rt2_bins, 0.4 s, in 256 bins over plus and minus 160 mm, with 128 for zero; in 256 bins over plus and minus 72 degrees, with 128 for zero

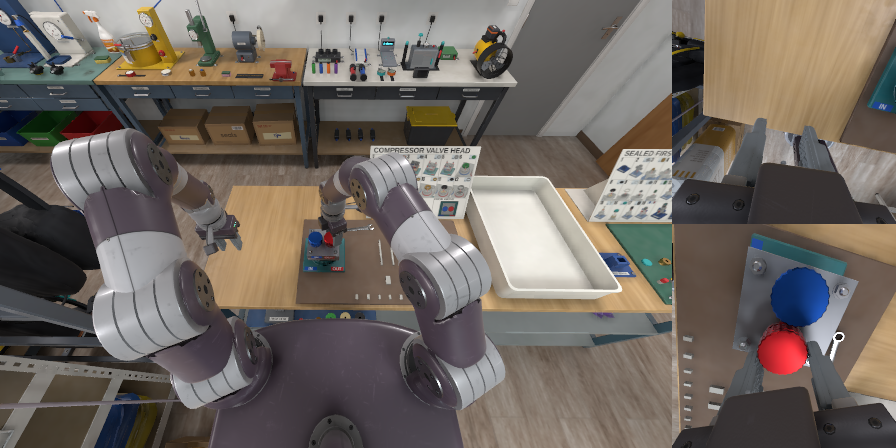R 463 10 148, -1 0 -100, 90 43 -1, 49. L 388 319 216, 2 0 -100, 4 -100 0, 37. Base. Head 0 55. Camera 15 1 861, 57 0 -82, 0 -100 0

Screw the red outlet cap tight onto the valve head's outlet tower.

0 122 128 128 128 128 54 147 128 128 128 128 128 128 154 128 128 128 128 128
